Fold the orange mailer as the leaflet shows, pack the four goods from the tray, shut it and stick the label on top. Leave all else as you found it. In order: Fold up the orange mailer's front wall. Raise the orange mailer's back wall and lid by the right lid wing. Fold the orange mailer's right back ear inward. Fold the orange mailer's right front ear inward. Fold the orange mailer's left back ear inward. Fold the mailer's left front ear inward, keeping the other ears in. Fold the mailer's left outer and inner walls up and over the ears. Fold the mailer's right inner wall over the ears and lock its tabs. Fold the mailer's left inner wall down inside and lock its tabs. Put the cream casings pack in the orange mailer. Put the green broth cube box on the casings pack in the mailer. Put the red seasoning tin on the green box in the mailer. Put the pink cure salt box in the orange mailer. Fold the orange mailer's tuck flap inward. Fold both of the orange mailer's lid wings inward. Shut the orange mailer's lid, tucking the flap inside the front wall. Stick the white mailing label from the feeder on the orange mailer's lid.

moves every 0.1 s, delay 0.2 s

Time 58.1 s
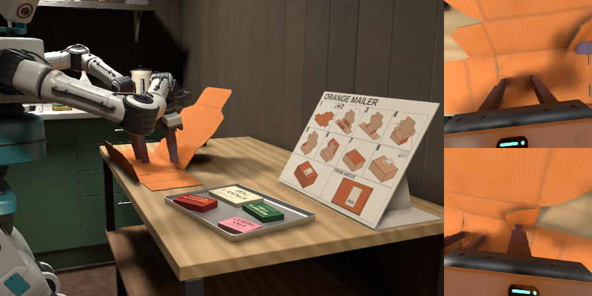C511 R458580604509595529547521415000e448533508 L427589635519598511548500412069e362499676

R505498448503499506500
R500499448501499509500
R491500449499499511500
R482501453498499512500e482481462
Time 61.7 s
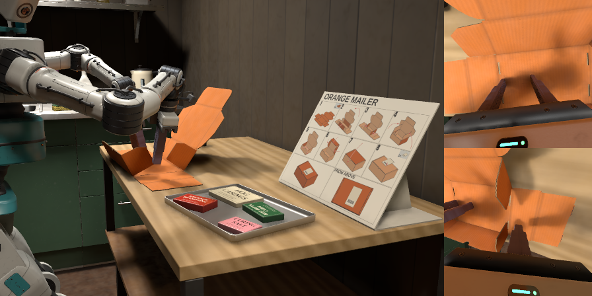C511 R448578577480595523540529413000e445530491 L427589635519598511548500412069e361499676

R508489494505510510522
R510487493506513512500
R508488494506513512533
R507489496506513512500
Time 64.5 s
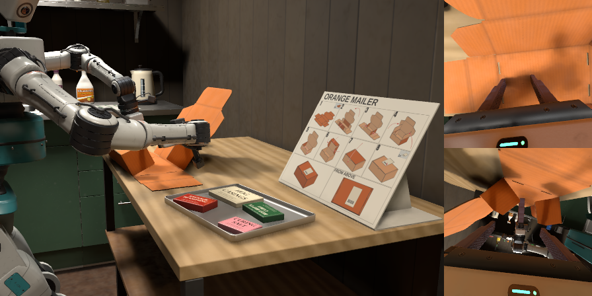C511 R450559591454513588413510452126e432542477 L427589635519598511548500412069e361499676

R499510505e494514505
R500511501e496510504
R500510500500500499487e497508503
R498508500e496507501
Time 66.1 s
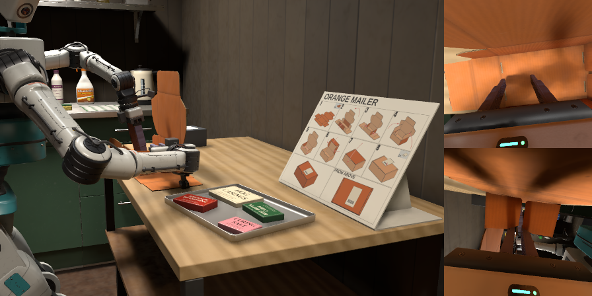C511 R445569597455504589411501455016e426555482 L425580637520598507544497410069e354495681

L494490522484504493460e452511526
L494492525484504493469
L494493528485504492471
L493497530485503493500
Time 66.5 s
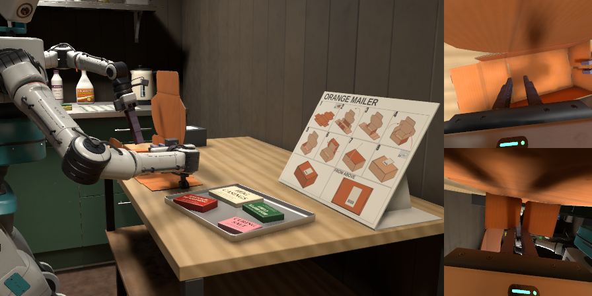C511 R445569597455504589411501455015e426555482 L422574645530594484538473411027e334500692

L493499532485503493500
L496501538486504493500
L499503544487504493500
L507506543488503494500
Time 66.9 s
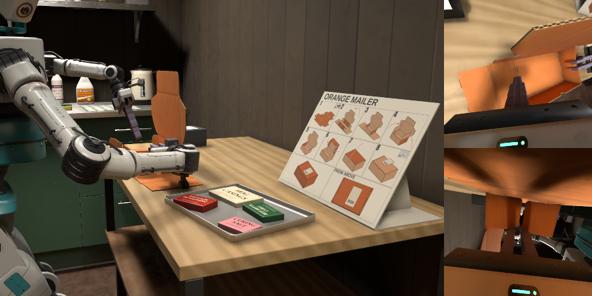C511 R445569597455504589411501455015e426555482 L419573659539584462529450419000e318509696

L517508539489503495500
L531509530494502497500e537512493
L538509523e547506490
L527506513
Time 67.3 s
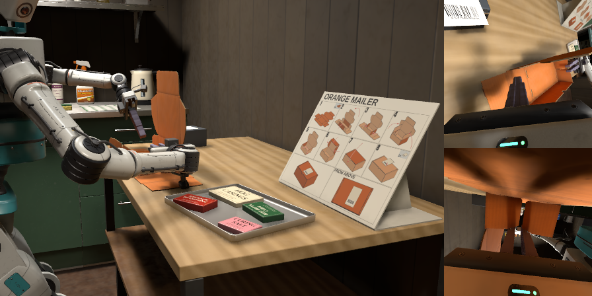C511 R445569597455504589411501455015e426555482 L423575677544572446520434428000e325517695

hold
L502501501
hold
L503502497
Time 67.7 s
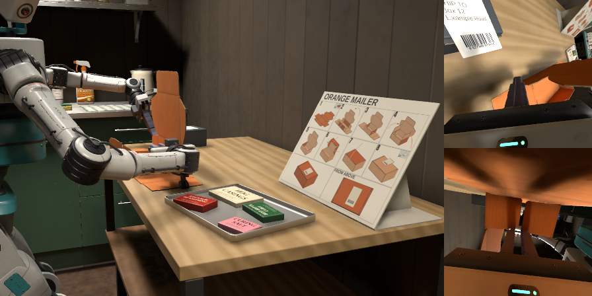C511 R445569597455504589411501455015e426555481 L432577681544572446520433428000e333518692

L511507482
L516512467501499501500
L500512467505498502500
L479508474509498504500e476485509
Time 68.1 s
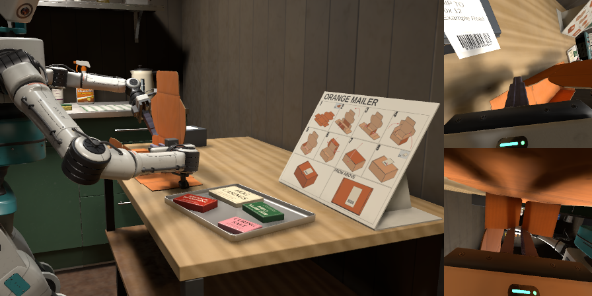C511 R445569597455504589411501455015e426555481 L435579676544572446520434428000e335519692

L470505475513497506500e475475509
L473505468515496508500
L484506461516496509500
L497506458516497510500
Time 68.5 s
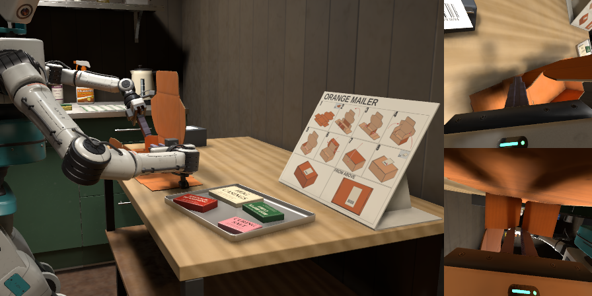C511 R445569597455504589411501455015e426556481 L427582663541582461528448419000e326510695

L512506459515497509500
L523505463513496508500
L531504475509497505500
L534503488505499503500
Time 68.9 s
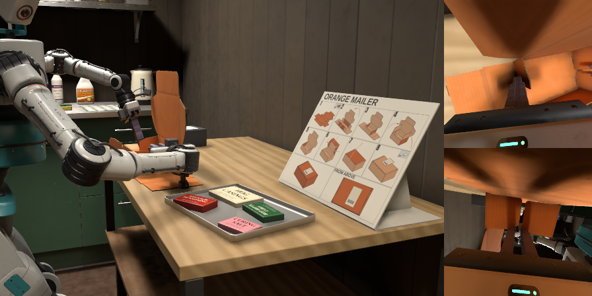C511 R445569597455504589411501455015e426556481 L428584646531594484537473411000e345501687

L522503496
L509501498
hold
L498500501
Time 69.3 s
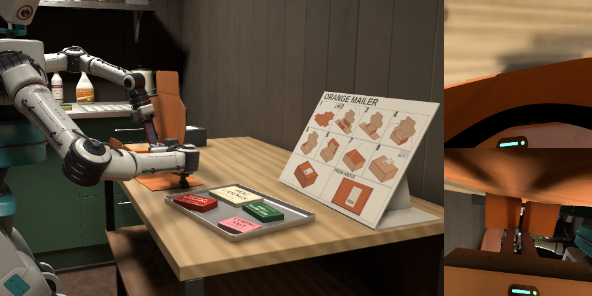C511 R445569597455504589411501455015e426556481 L438585641527596491540481411000e356501680

L480499507499500499500e480495514
L462496514498500499500e462492524
L459489524496501498500e452494526
L464485531495501499500e448496523
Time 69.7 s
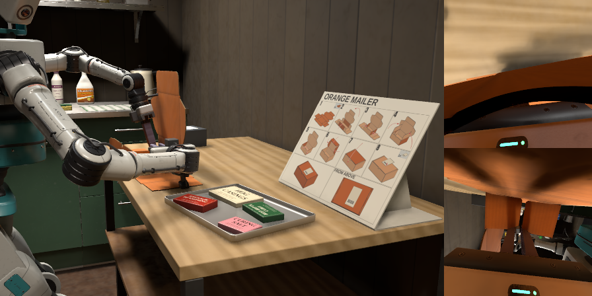C511 R445569597455504589411501455015e426555482 L433584643528595490540479411000e348499686

L466485534494501501500
L464489534493501503500
L459495530491501508500
L455500522490501511500
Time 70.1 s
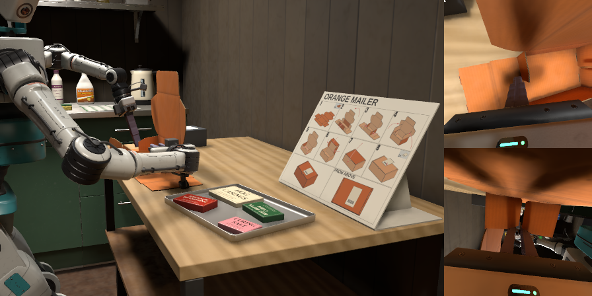C511 R445569597455504589411501455015e426555482 L416578656529594483538472412000e325499694

L454501505491501511500
L455501488492500510500e474501502
L466502476493500508500e484500501
L480504472495500506500e497499500
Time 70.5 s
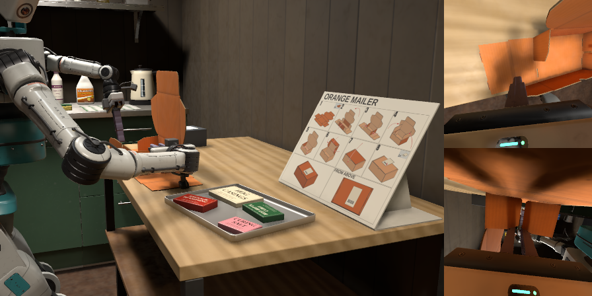C511 R445569597455504589411501455015e426555481 L397577662517594470542465416000e312502696

L501509476499500505500
L521512481503501505500
R500510499 L538513490504501504500
L547510498
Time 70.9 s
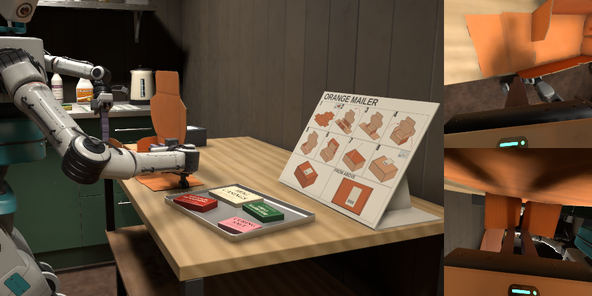C511 R445569597455504589411501455016e426555482 L391579652509594466545466418000e318501696

L548508491503500501500
L544507478505501502500e553497481
L533506464505501502500e547494479
R500509499 L520506457504500501500e537494480
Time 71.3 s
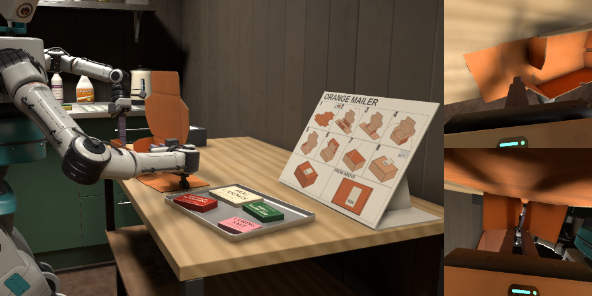C511 R445570597455504589411502455018e426555482 L410582648505596471545472415000e340501690

L503505458503500501500
L492506463503500501500
L493506476
L498505489
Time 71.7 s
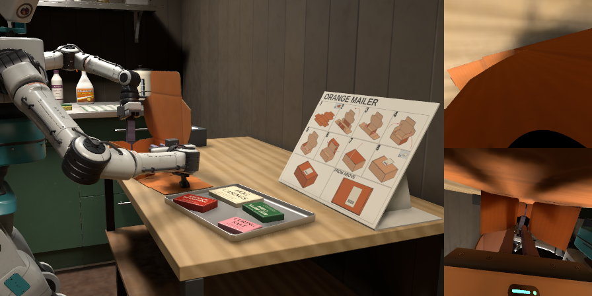C511 R446570597456504589410502455018e426555482 L415584633502597477546479414000e351498684

L501504496499501500500
L502502500
L509500515498500499500
L515498532
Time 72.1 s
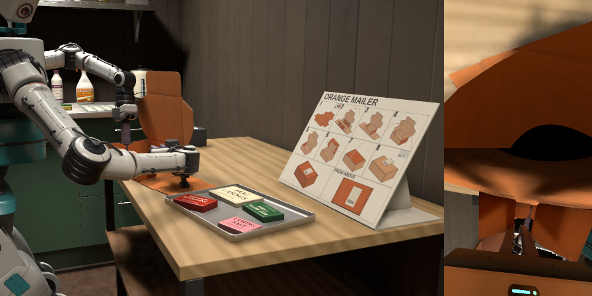C511 R446571597456505589410501455018e426555481 L413585629502598479546480413000e352498683

L510494542497500499500
L502489543496500498500e478502513
L495485543495499498500e472497514
L491484538496499498500
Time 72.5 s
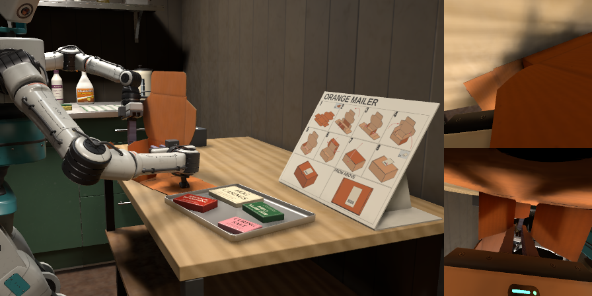C511 R446570597456505589410501455017e426555482 L417583643503597475545476414000e345500687

L493491522498500499500
L498497507
hold
hold
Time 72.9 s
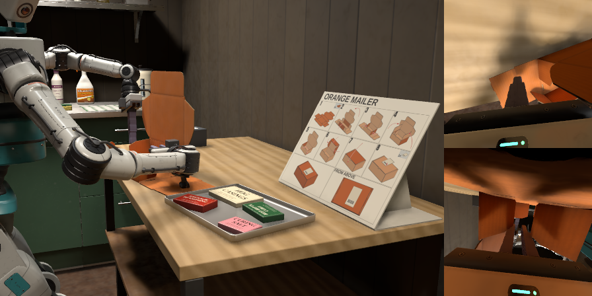C511 R446571597455505589411501455017e426555482 L414578655506595470545471416000e338499691

hold
hold
L501501500
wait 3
L484494500500503499500
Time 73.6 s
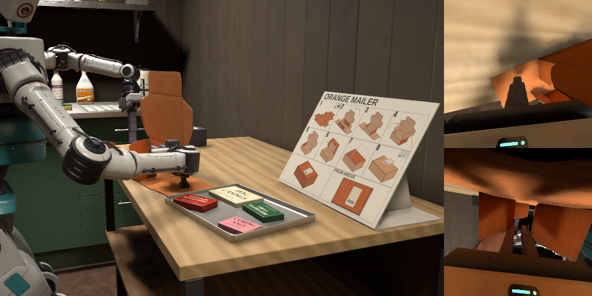C511 R446571597455505589411501455017e426555482 L414578655506595471545471416000e338500691

L469487500501507498500
L470481493502511497500
L478481484502516497500
L484482480503518497500
